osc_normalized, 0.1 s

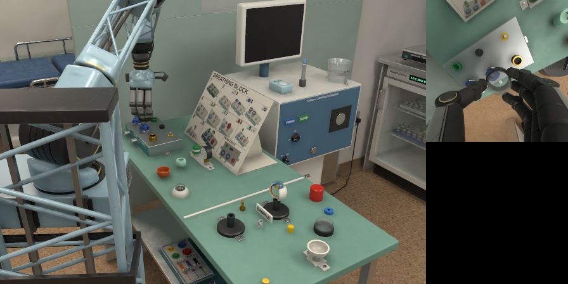R 801 -88 152, -1 0 -100, -99 11 1, 47, tips 0 -32 175, 30 27 177, 0 38 179, -30 23 176. Base. Camera -779 -287 790, 89 -4 -45, -5 -100 0

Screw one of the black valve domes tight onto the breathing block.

[0.119, 0.060, -0.020, 0.001, 0.002, 0.047, 0.58, 0.000, 0.000, 0.000, 0.000, 0.000, 0.000, 0.000, 0.000, 0.000, 0.000, 0.000, 0.000, 0.000, 0.000, 0.000]
